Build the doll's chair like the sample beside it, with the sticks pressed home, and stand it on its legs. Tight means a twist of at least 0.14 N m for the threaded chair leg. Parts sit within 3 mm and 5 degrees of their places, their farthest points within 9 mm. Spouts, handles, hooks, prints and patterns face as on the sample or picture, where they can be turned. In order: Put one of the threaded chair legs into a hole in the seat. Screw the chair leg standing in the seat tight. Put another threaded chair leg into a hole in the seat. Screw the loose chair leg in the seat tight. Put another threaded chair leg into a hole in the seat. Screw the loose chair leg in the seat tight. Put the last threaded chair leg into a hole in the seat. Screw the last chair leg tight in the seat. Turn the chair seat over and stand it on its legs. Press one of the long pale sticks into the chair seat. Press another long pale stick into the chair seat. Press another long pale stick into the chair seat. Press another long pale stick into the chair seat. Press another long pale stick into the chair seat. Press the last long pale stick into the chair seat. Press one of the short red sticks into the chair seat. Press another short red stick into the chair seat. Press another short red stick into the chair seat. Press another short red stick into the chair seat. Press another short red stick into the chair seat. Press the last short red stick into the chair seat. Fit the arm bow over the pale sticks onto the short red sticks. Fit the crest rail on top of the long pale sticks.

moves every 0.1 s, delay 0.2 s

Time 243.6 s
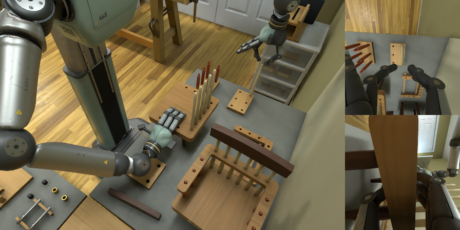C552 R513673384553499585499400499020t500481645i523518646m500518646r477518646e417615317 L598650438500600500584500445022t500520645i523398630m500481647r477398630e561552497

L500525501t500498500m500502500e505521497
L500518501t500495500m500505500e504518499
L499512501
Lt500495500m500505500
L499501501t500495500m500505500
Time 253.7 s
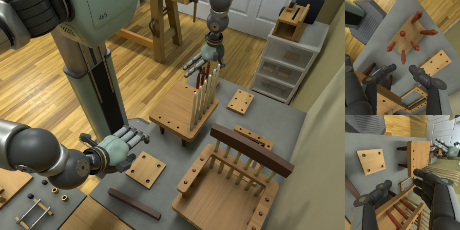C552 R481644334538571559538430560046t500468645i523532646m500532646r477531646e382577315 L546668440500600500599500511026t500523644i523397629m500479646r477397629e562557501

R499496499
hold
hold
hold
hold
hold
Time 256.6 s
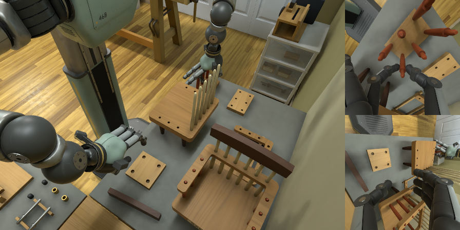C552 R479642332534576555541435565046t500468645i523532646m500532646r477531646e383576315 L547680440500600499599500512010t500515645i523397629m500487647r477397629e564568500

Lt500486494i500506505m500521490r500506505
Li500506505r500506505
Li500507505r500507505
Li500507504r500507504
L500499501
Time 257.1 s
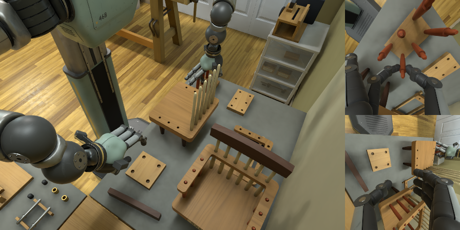C552 R480642332534576555541435565046t500468645i523532646m500532646r477531646e383576315 L547681440500600499599500512008t500514644i523406636m500489646r477406636e564568499

L500496501i500505503r500505503
L500490501i500507504r500507504
L499481501
L499472501
L499462501
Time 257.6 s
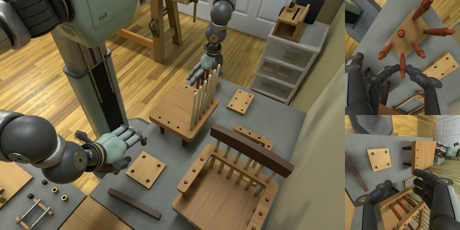C552 R480642332534576555541435565046t500468645i523532646m500532646r477531646e383576315 L547679440500600499599500512008t500514644i523415642m500489646r477415642e564567500

L499456501e494474509
L499452501e492470509
L499452500e491472508
L495458493501498501500e493477498
L491465483500495501500e494480485
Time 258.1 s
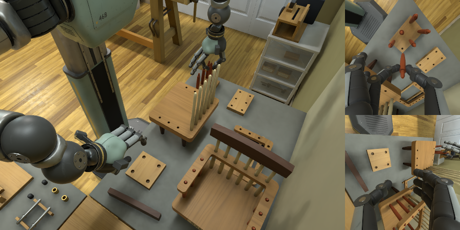C552 R480642332534576555541435565046t500468645i523532646m500532646r477531646e383576315 L547658440501600499599499512008t500514644i523419644m500489646r477419644e561554505

L484478467500490501500
L478489454500487500500
L474496446500485500500
L472498444499484501500e490499439
L471499444499483501500
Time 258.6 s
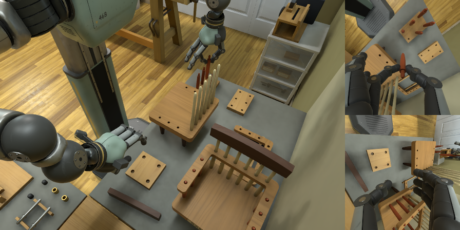C552 R480642332534576555541435565046t500468645i523532646m500532646r477531646e383576315 L540642426500600499597500525008t500514644i523419644m500489646r477419644e558545493

L470498443499483501500
L471498444499483500500
L473499445499484500500e474504446
L473499446499484500500e467497449
L476498451499486500500e466497456
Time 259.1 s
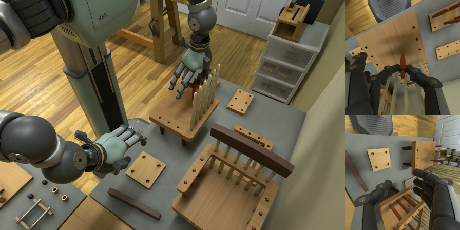C552 R479642332534576555541435565046t500468645i523532646m500532646r477531646e383576315 L525642394499600499584501554008t500514644i523419644m500489646r477419644e550546460

R499499502 L481498463498490500500e475502469
L488498478498493500500e484504480
L495498491
hold
hold
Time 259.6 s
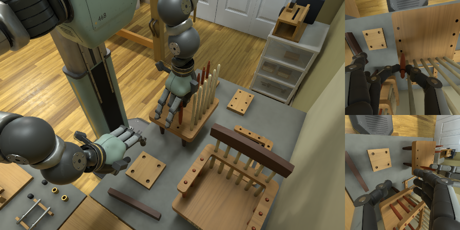C552 R479642331534576555541435565046t500468645i523532646m500532646r477531646e383576315 L514641370499600499569502572008t500514644i523419644m500489646r477419644e536546439

hold
L497503504500500500500
L494506506
L496508505
L499510503
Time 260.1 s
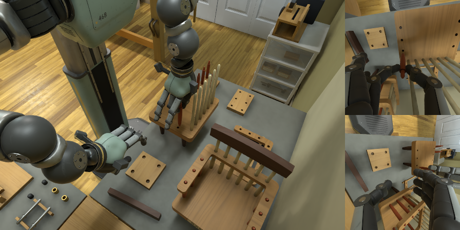C552 R479642332534576555541435565046t500468645i523532646m500532646r477531646e383576315 L513642370499600498569502572008t500514644i523419644m500489646r477419644e536547439

L500511502
L500510502
L500506502
hold
hold
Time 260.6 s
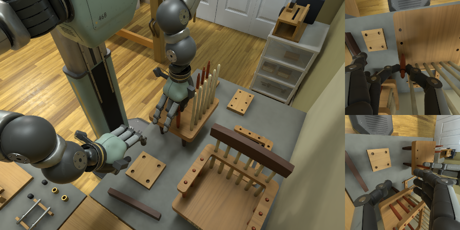C552 R479642332534576555541435565046t500468645i523532646m500532646r477531646e383576315 L512648371499600498569502572008t500514644i523419644m500489646r477419644e537550438

hold
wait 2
L500499502
hold
hold
L500500502t500490496i500501500m500515494r500501500
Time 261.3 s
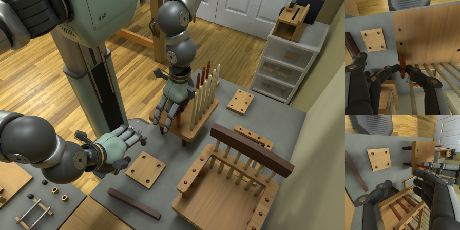C552 R479642331534576555541435565046t500468645i523532646m500532646r477531646e383576315 L512648371499600498569502572008t500514644i523419644m500489646r477419644e537550438

L500501502t500496499m500505498
L500502502t500501500i500499500m500500499r500499500
L499504502i500499500m500499500r500499500
L499506502t500501500
L499508501501500500500t500501500
L499513501501500499500t500503500m500498500
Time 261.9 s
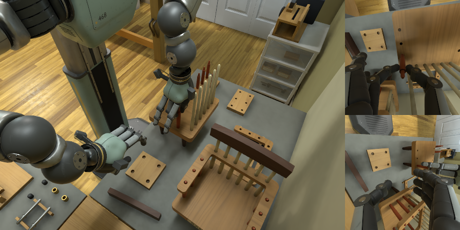C552 R479642332534576555541435565046t500468645i523532646m500532646r477531646e383576315 L512649371499600498569502573011t500516644i523419644m500487646r477419644e537551438

L498519503501500499500t500507500i500493496m500493500r500493496
L497523504t500507500i500488493m500492500r500488493
L497525504t500504500i500484489m500495500r500484489
L497525504500500499500i500486490r500486490e497513493
L498520504
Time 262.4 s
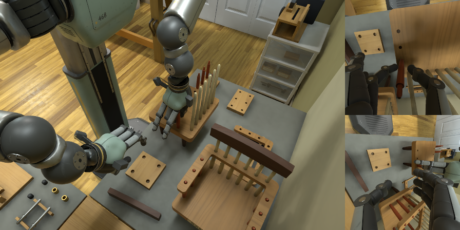C552 R479642331534576555541435565046t500468645i523532646m500532646r477531646e383576315 L512657371499600500569500573019t500520645i523416642m500483646r477416642e537557435

L498515503500500500500i500494495r500494495
L499513502
L500514502
L500516503i500499499r500499499
hold
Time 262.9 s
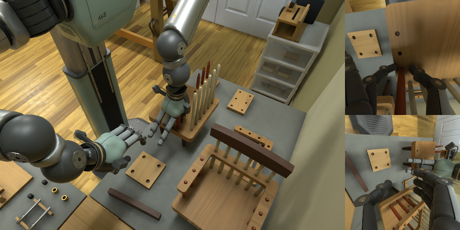C552 R479641332534576555540435565046t500468645i523532646m500532646r477531646e383576315 L511666372500600499568500573025t500522645i523398630m500479646r477398630e536561434

hold
Li500498498
Lt500501501r500498498
hold
L500511504
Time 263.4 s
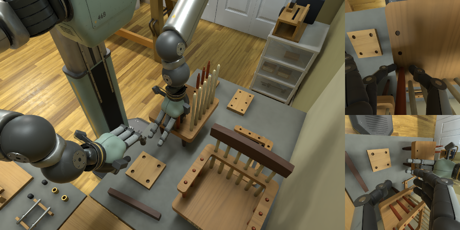C552 R479642332534576555541435565046t500468645i523532646m500532646r477531646e384576314 L511666372501600499568500573025t500522644i523399631m500479646r477399630e536561433

L500506504
L500494504
L500480503
L499462502
L498450503e496469508
L498446503t500499500e494468508
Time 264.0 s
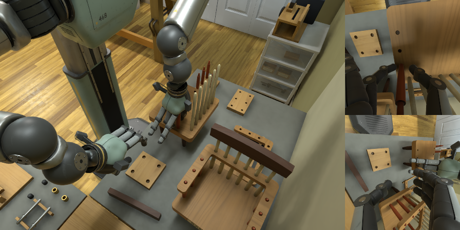C552 R480642331534576555541435565046t500468645i523532646m500532646r477531646e383576315 L511661372500600500569500573026t500523645i523399631m500479646r477399631e536559435

L499448504e494470509
L503460509500501500500e497472513
L507474519500503500500e501474518
L512494534501506501500e513484527
L516510547501508501500e524497533
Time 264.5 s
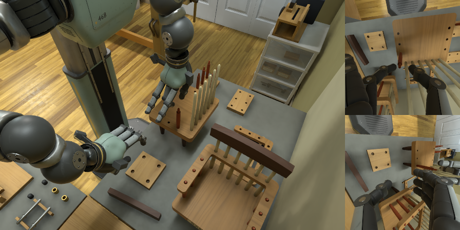C552 R479641332534576555541435565046t500468645i523532646m500532646r477531646e383576315 L511637374500600500569500572025t500523645i523399631m500479646r477399631e535542441

L519520555500509500500e530505538
L520524558500509500500e529508540
L519526558500509500500e528514541
L519525557501510500500e527517543
L519525558501510500500e523516545
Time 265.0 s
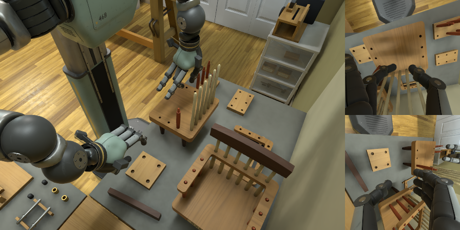C552 R480641332534576555541435565046t500468645i523532646m500532646r477531646e383576315 L520642399500600500579500561025t500522645i523399631m500479646r477399631e547540461

L520525558500509500500e518515548
L520525558500509500500e514515549
L519525557501509500500e511516548
L517526550501508500500e508518543
L513526538500507500500e506524534
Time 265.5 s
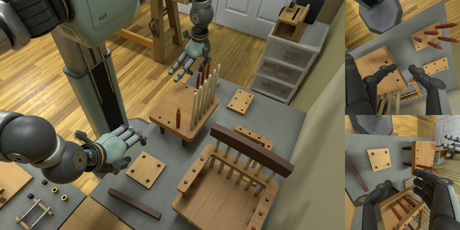C552 R479642332534576555541435565046t500468645i523532646m500532646r477531646e383576315 L531657433500600500590500544025t500522645i523399631m500479646r477399631e559548488

L507521524e505523522
L503515512500502499500e504519510
L501508504e502512501
hold
hold
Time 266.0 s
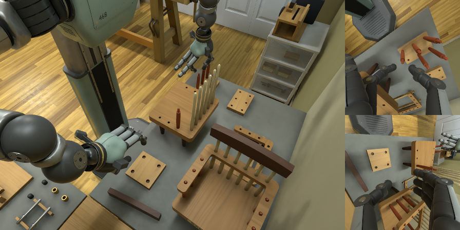C552 R480641332534576555541435565046t500468645i523532646m500532646r477531646e383576315 L536668447500600500593500536025t500522645i523399631m500479646r477399631e562559505

hold
L500503502
L500507501
L500512501
L500516501
